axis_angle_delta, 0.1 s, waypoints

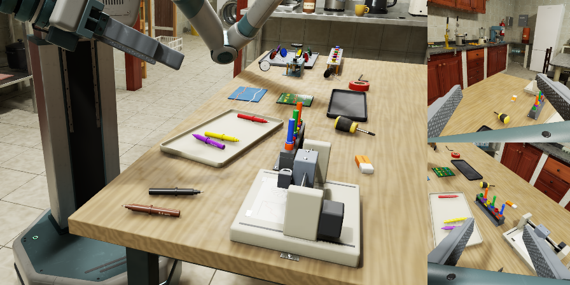R 692 -126 220, 17 88 -45, 98 -13 12, 84. L 454 497 297, 93 -37 -7, -35 -92 19, 128. Camera 1251 -439 348, -74 55 -38, 59 81 3

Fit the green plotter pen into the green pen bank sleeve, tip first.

right position: 1.1 9.7 -1.5; rotation: -0.89 0.00 0.46 12.0; gripper: 5.9
left position: 0.0 0.0 0.0; rotation: -0.07 -0.77 -0.64 0.1
